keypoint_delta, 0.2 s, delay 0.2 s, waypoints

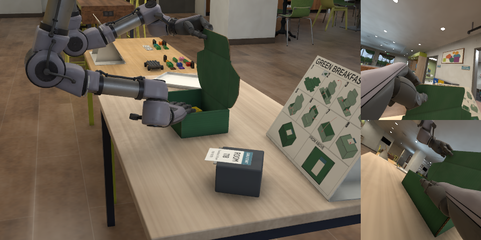R -26 530 1312, 9 88 47, 34 -47 81, 30, tips 56 104 75, 30 143 97, 5 154 102, -20 145 98, -44 122 86. L 96 252 1520, 52 42 -74, -81 53 -27, 0, tips 17 -39 124, 21 -54 127, 5 -50 124, -12 -41 58, -27 -38 53. Base. Camera 1345, 0 35 94, 100 -1 0

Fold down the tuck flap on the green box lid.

R501511499484502499488498506t500500500i500499502m500499501r500499500l501499502 L478523493531481510523471507t499483493i499513495m500501499r500500499l500499499 B500500500
